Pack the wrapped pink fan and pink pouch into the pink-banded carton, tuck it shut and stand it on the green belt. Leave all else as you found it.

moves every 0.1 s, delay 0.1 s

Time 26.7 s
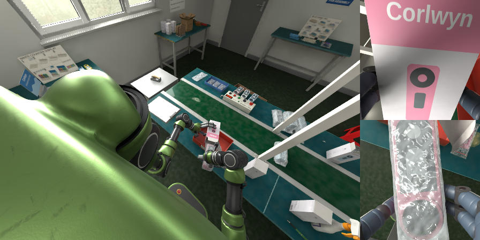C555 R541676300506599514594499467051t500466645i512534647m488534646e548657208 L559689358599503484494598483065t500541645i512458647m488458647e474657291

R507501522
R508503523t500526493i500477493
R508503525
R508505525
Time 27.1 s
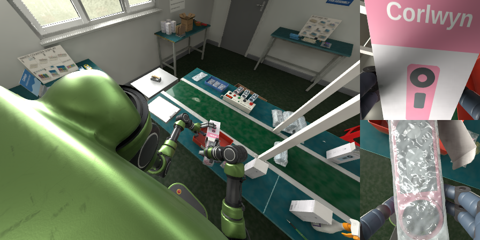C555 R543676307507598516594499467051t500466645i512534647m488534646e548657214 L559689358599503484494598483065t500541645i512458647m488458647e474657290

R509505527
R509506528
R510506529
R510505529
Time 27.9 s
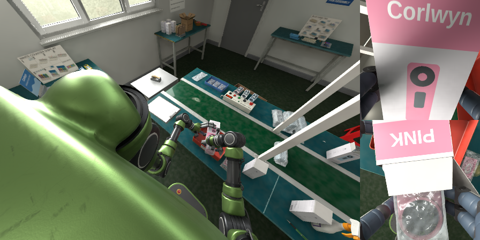C555 R549681325507599516594499467051t500466645i512534646m488534646e551653229 L559689358599503484494598483065t500541645i512458647m488458647e473657290

R502500506
R501499502
hold
hold
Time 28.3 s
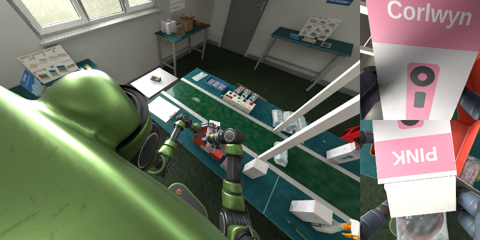C555 R550681328507598516594499467051t500466645i512534646m488534646e551652232 L559689358599503484494598483065t500541645i512458647m488458647e473657290

hold
hold
hold
R500499498t500518496i500485496m500485497
Rt500504500i500496500m500496500
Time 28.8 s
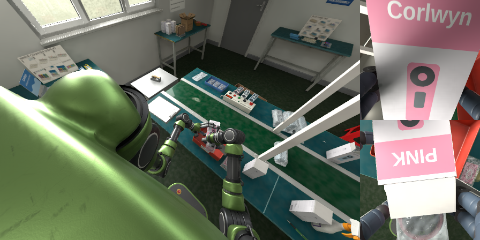C555 R550681328507598516594499467051t500466645i512534646m488534646e551652232 L559689358599503484494598483065t500541645i512458647m488458647e474657290

Rt500499500i500501500m500501500
Rt500498500i500502500m500502500
R500498498t500497500i500503500m500503500
R499498497t500495500i500505500m500505500
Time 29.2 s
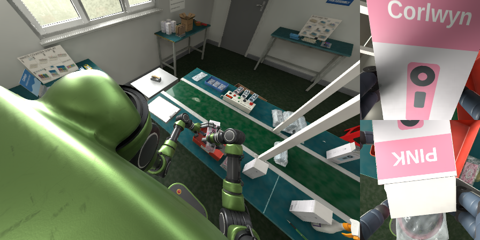C555 R550682328507598516594499467055t500463645i512536647m488536647e552652232 L559689358599503484494598483065t500541645i512458647m488458647e474657290

R498497493t500494500i500506500m500506500
R497494489
R495488484
R494481481 L500499499498500500500
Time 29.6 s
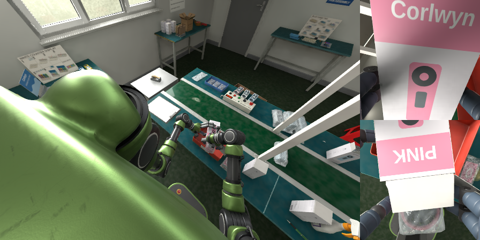C555 R550681327507598516594499467066t500458645i512541647m488541647e551653231 L559689358599503484494598483065t500541645i512459647m488459647e473657290

R493473480 L499500502495500501500
R493467481500499499500 L499500505492499502500
R495470482500498498500 L499501509487498504500
R498478482501496495500 L499502512483497505500
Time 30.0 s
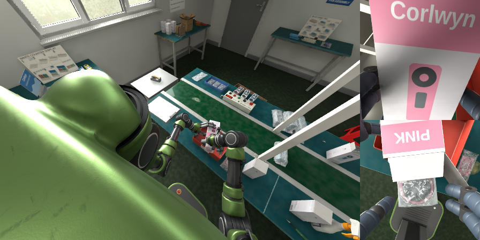C555 R548674322507598517595499467068t500457645i512542647m488542646e551654228 L559689359599503484493598480065t500541645i512459647m488459647e474657292

R503494481501492491500 L499503514480497505500
R507508480502489488500 L498503515478497505500
R511520480502486485500 L498502516477497506500
R515527481502485484500 L498502516477497506500
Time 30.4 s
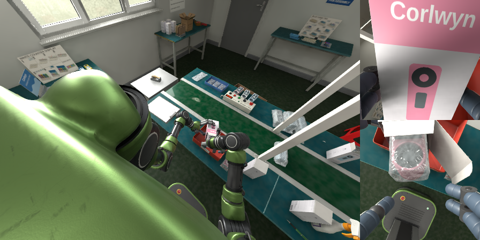C555 R548670316514597518596491474068t500457645i512542647m488542646e550654225 L558691363599505486490591461065t500541645i512459647m488459647e476655298

R518531484501483484500 L499502514478497506500
R521533487500482484500 L499502513481498505500
R524533490500481485500 L499501510485498504500
R527532492499481486500 L499500507489499503500
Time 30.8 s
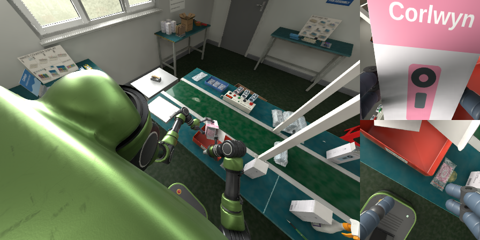C555 R554679311527594523596475491068t500457645i512542647m488542646e549656217 L558692368599509488486578439065t500541645i512459647m488459647e478653306

R529532494498480487500 L499500503
R531531497497480488500
R534531500496479489500 L500499499
R536531503496479490500
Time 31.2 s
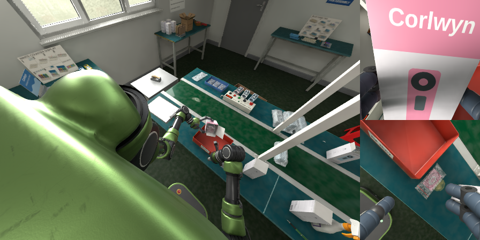C555 R563689310535589529591461512068t500457645i512542647m488542646e549657213 L558692370599510488484572432065t500541645i512459647m488459647e479652310

R539530506495478491500
R541530508494478491500
R543529510493478492500
R544529511493478494500
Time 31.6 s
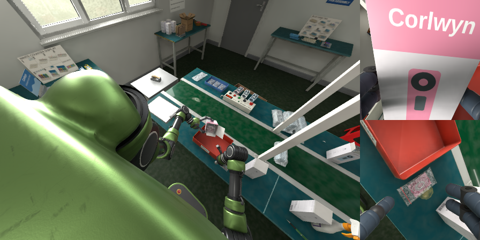C555 R575699312536587532581453535068t500457645i512542647m488542646e551656216 L558692371599510488484572432065t500541645i512459647m488459647e479652310

R542526513493479495500
R538523512494481496500
R530518509495485497500
R521512506497490498500
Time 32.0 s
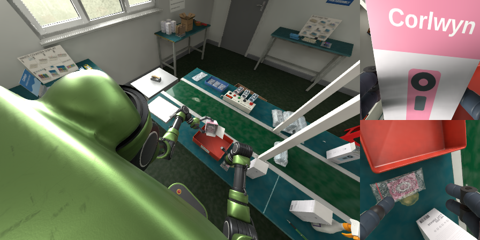C555 R589708316534588534567452556068t500457645i512542647m488542646e555654224 L558692370599510488484572432065t500541645i512459647m488459647e479652309

R512507503
hold
R502500499500499500500
R500499499
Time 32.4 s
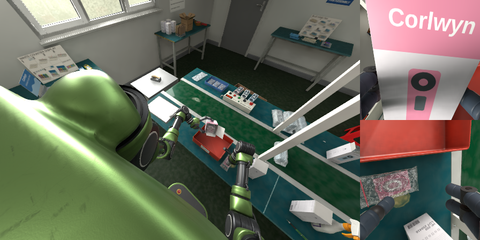C555 R594712317532588534561453563068t500457645i512542647m488542646e557653228 L558692370599510488484572432065t500541645i512459647m488459647e479652309

hold
hold
R500504499t500509500i500492500m500492500
R501509499t500512500i500488500m500488500
R501517498500501500500t500512500i500488500m500488500
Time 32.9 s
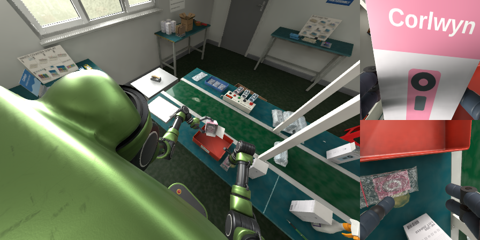C555 R594712318532588534561453564065t500458645i512541647m488541647e557653228 L558692370599510488484572432065t500541645i512459647m488459647e479652309

R502524498t500503500i500497500m500497500
R502529498t500504499i500497499m500497499
R503530498500501500500t500503500i500496500m500497500
R502527498t500502500i500498500m500498500
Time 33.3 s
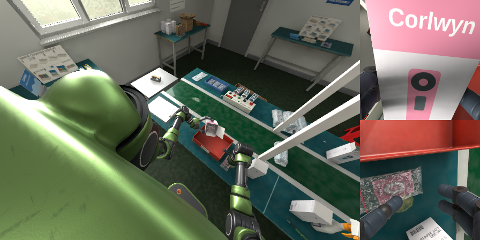C555 R595717317532588534561453563046t500468645i512531647m488531647e557653229 L558692370599510488484572432065t500541645i512459647m488459647e479652309

R501522499t500504500i500496500m500496500
R500516499t500500501i500499500m500500501
R499512498t500503500i500497500m500497500
R496508495t500501500
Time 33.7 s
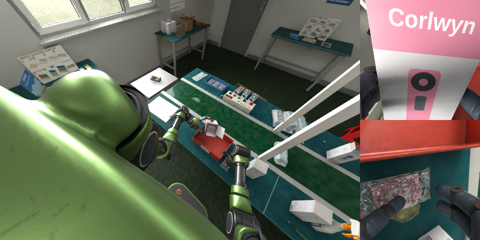C555 R595727317533588534562453563039t500472645i512528647m488528646e558652230 L558692370599510488484572432065t500541645i512459647m488459647e479652309

R492505491t500503499i500497499m500497499
R487502485t500500501i500499500m500499500
R483501481t500499501
R479501477t500498501
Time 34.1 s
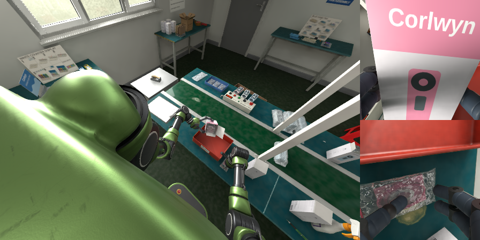C555 R593729316533588534562453563034t500475645i512525646m488526646e557653228 L558692370599510488484572432065t500541645i512459647m488459647e479652309

R478500476t500497500
R478500475
R478500476
R478500476t500497501
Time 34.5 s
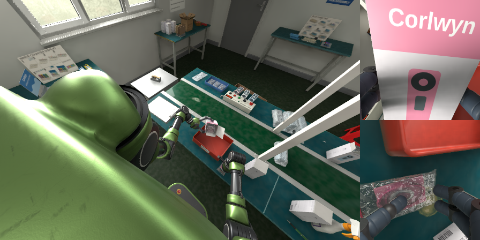C555 R587729309533588534562453563035t500474645i512526647m488526647e553655220 L558692370599510488484572432065t500541645i512459647m488459647e479652309

R478500477
R481499479
R484499482
R489495487500500499500
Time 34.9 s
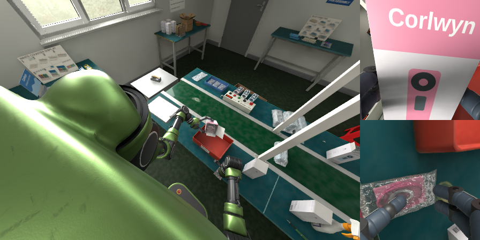C555 R580729302533588534562453563036t500473646i512526647m488526647e550657212 L558692370599510488484572432065t500541645i512459647m488459647e479652310

R491492490501500498500
R489490488504500496500t500498500
R485490484507500493500t500501500
R478493477511500490500
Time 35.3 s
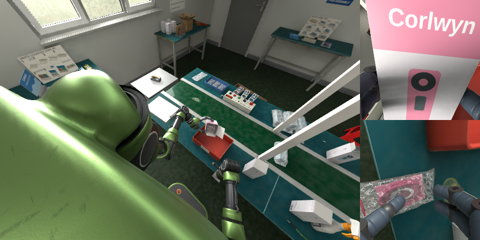C555 R576727298534587534561451563037t500471646i512526647m488526647e548657207 L558692371599510488484572432065t500541645i512459647m488459647e479652310

R474495472513500488500
R471497469515500487500
R472500469515500486500
R476506473516500485500
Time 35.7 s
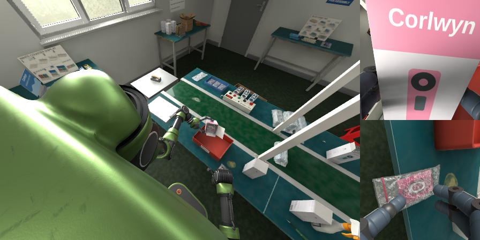C555 R569725291544578545554437556036t500473646i512526647m488526647e546657191 L558692371599510488484572432065t500541645i512459647m488459647e479652310

R481513479516500484500
R487521485517500484500
R491526491517500485500
R497525497515499487500
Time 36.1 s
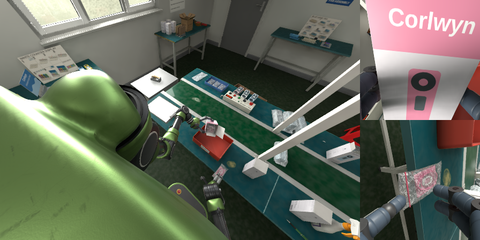C555 R563728284557560556542420543036t500473646i512526647m488526647e550655179 L558692371599510488484572432065t500541645i512459647m488459647e479652310

R502521502512499490500
R508513508507499493500
R511507512
R512502512
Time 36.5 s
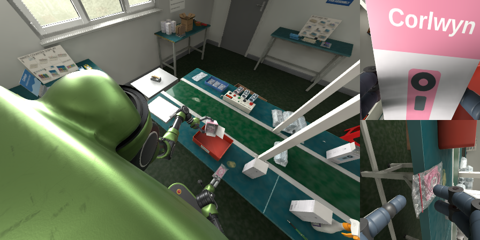C555 R563735285563544564531410531036t500473646i512526647m488526647e553655180 L558692371599510488484572432065t500541645i512459647m488459647e479652310

R510500509
R506499505
hold
hold
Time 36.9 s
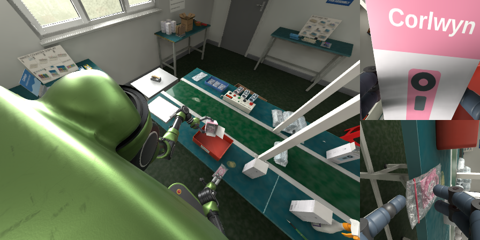C555 R566735288564542564529409530036t500473646i512526647m488526647e551656182 L558692371599510488484572432065t500541645i512459647m488459647e479652310

hold
R499500499501501500500t500505499i500496500m500496500
Rt500506499i500495500m500495500
Rt500506500i500495500m500495500
Rt500505500i500495500m500495500
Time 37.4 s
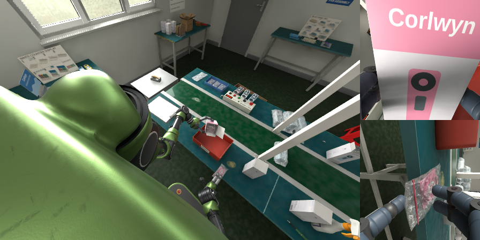C555 R567735288564542564530409530030t500476645i512523647m488524647e551656183 L558692371599510488484572432065t500541645i512459647m488459647e479652310

Rt500504500i500495500m500495500
Rt500505500i500495500m500495500
Rt500505500i500495500m500495500
Rt500505500i500495500m500495500
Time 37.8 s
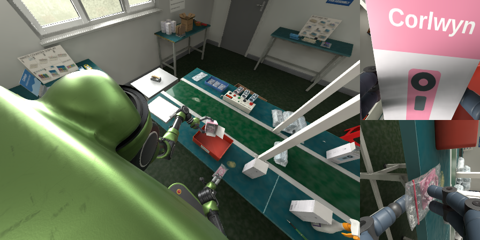C555 R566735288564542564530409529019t500482645i512517647m488518647e551656183 L558692371599510488484572432065t500541645i512459647m488459647e479652310

Rt500505500i500495500m500495500
Rt500505500i500495500m500495500
Rt500505500i500495500m500495500
Rt500505500i500494500m500494500
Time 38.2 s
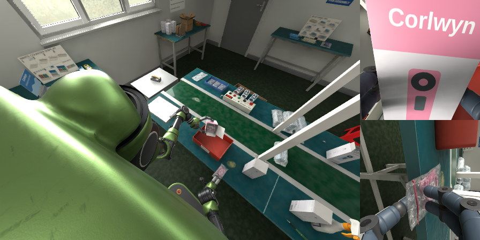C555 R566735288564542564530409529010t500487646i512513647m488514647e551656183 L558692371599510488484572432065t500541645i512459647m488459647e479652310

Rt500506500i500494500m500494500
Rt500506499i500493499m500493499
Rt500507499i500492499m500492499
Rt500502499i500491499m500492499
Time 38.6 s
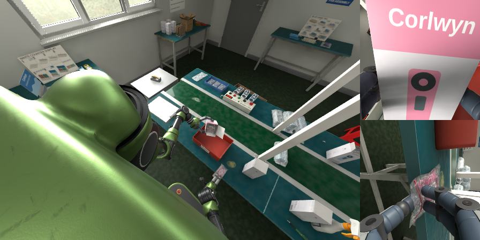C555 R566735288564542564530409529003t500490646i512510648m488510648e551656183 L558692371599510488484572432065t500541645i512459647m488459647e479652310

Rt500503499i500495498m500496498
R500500499t500508497i500492497m500493497
Rt500512495i500490495m500491495
Rt500514494i500489495m500489495
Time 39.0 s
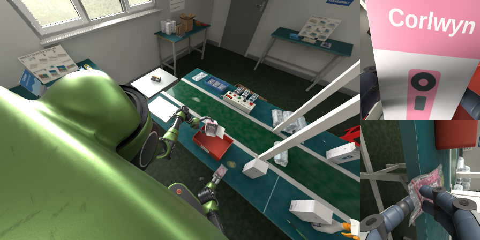C555 R566735288564542564530409529001t500490647i512508649m488508648e551656183 L558692371599510488484572432065t500541645i512459647m488459647e479652310

hold
Rt500512495
hold
R499498498 L500498499501499500500
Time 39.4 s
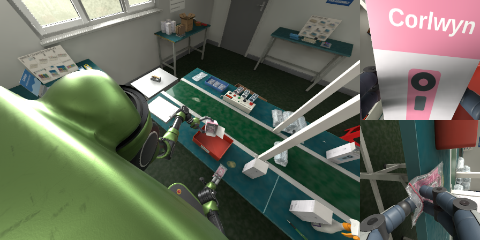C555 R566735288564542564530409529000t500492646i512508648m488508648e551656183 L558692371599510488484572432065t500541645i512459647m488459647e479652310

R498496498 L501497499503499499500
R497491496 L502496499506498499500
R495485494 L504495498509497499500
R491477491 L505493498511496499500
